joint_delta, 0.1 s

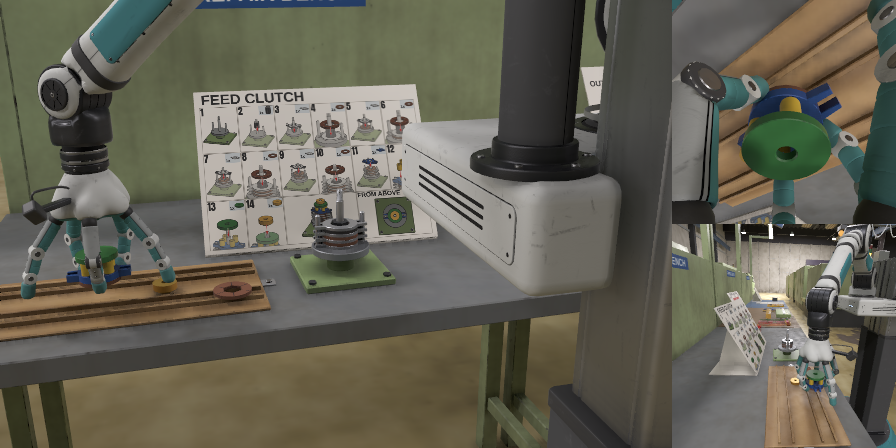R joints -57 62 66 0 52 55, 428 565 60, -1 -1 -100, 100 4 -1, 49, tips 0 -33 146, 89 -29 145, 20 27 146, -19 25 146, -90 -29 145. Torso joints 755. Base. Camera -495 430 406, 93 -20 -30, -22 -98 -1

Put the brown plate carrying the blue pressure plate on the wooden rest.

R500529489502476498485t500529485i500500500m485479488r515480488l500500500
